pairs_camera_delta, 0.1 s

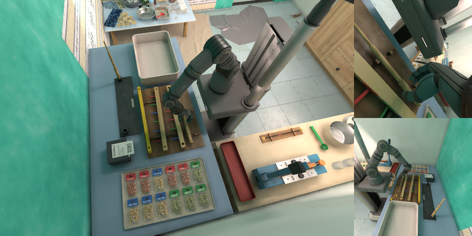R 42 17 1016, -10 66 74, 97 -8 21, 29, tips 13 18 104, 18 60 106, 3 60 105. Base. Camera 1001, 3 -44 -90

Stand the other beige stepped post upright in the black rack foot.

position x=+22 y=+15 z=+14 rotation rx=+4.7 ry=-0.2 rz=-2.7 grip=-1 thumb thumb_x=+0 thumb_y=+1 thumb_z=+0 index index_x=+0 index_y=+0 index_z=+0 middle middle_x=+0 middle_y=-1 middle_z=+0 | base forward=+0 left=+0 turn_left=+0.0
